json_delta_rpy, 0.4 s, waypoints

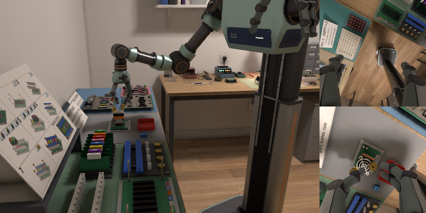R 524 -384 132, 0 0 -100, -99 -12 0, 34, tips 0 -26 145, 12 25 147, -12 25 147. L 411 362 495, 0 0 -100, 0 -100 0, 126, tips 0 75 145, 12 -74 147, -12 -74 147. Base. Camera 948 782 526, -45 -83 -33, -88 48 0

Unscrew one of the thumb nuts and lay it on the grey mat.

{"right": {"position": {"x": 0.5, "y": -1.1, "z": -19.0}, "rotation": {"roll": 0.0, "pitch": 0.1, "yaw": -0.5}, "grip": 0.15, "thumb": {"thumb_x": 0.0, "thumb_y": 8.2, "thumb_z": 0.0}, "index": {"index_x": 0.0, "index_y": -8.1, "index_z": 0.0}, "middle": {"middle_x": 0.0, "middle_y": -8.1, "middle_z": 0.0}}, "left": {"position": {"x": 0.0, "y": 0.1, "z": 0.0}}, "base": {"forward": 0.0, "left": -0.1, "turn_left": 0.0}}
